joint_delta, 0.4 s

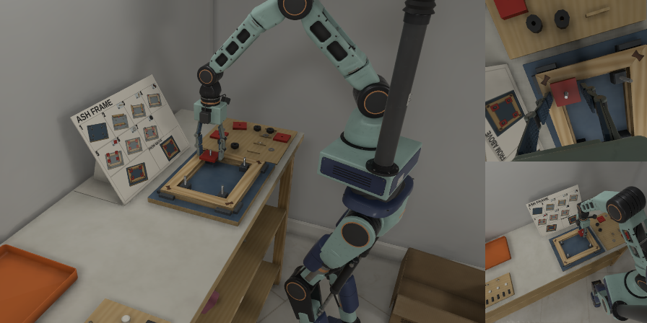R joints -33 39 -11 102 11 40 -90, 484 211 54, 0 0 -100, -96 -28 0, 68. Torso joints 402. Base. Camera -371 1191 772, 51 -70 -50, -80 -61 4

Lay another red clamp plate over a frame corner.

R503474497494491532502504 B500500500
